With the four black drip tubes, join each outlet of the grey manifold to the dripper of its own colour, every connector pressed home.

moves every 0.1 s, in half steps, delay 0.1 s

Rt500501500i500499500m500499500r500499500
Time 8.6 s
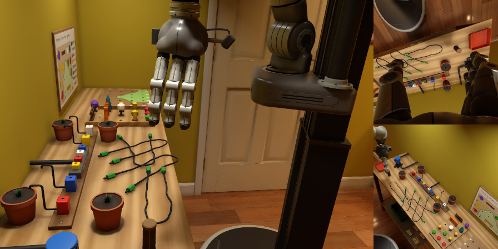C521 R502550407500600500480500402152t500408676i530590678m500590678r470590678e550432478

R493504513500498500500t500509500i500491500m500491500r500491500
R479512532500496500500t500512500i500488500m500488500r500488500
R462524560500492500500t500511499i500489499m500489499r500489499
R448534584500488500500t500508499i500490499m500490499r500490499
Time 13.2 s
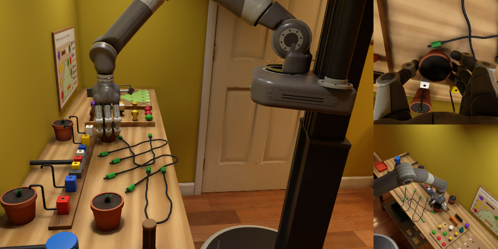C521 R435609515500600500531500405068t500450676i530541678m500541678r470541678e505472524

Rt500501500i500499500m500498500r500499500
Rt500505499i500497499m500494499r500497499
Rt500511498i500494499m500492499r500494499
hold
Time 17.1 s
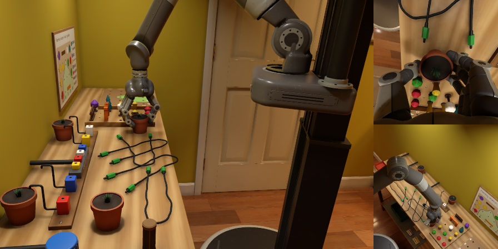C521 R461609540500600500405500468064t500455676i530533678m500542679r470531677e514459523

Rt500492500i500512500m500507500r500513501
Rt500483499i500521500m500514499r500522501
Rt500475499i500524500m500517500r500525501
Rt500484500m500513500
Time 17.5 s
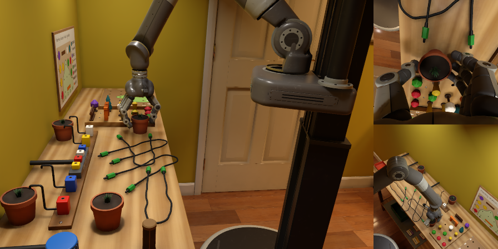C521 R461609540500600500405500468078t500448676i530544678m500549679r470543678e514459523

Rt500495500r500510500
Rt500503500
hold
hold
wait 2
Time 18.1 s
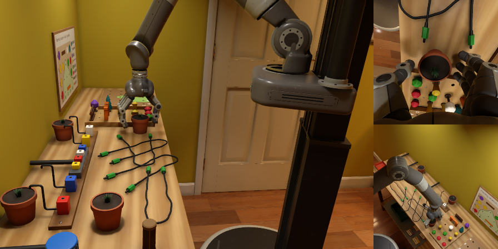C521 R461609540500600500405500468102t500436676i530561678m500562679r470561678e514459523

R501496502
R501486502
R502472499
R502458499
R500448500
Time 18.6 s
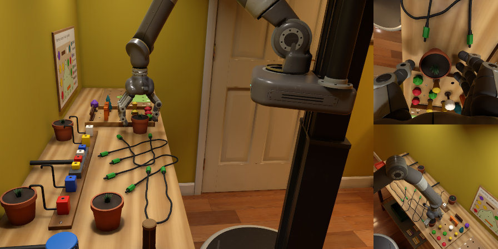C521 R461606541500600500405500468102t500436676i530561678m500562679r470561678e516457523

R500450500
R500464500
R500478500
hold
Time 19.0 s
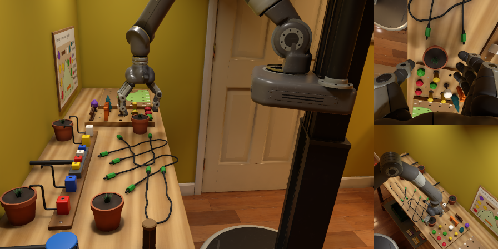C521 R461596540500600500405500468102t500436676i530561678m500562679r470561678e521451521

hold
hold
hold
Rt500499501i500504501m500501500r500504500
Rt500491502i500515500m500509501r500521499
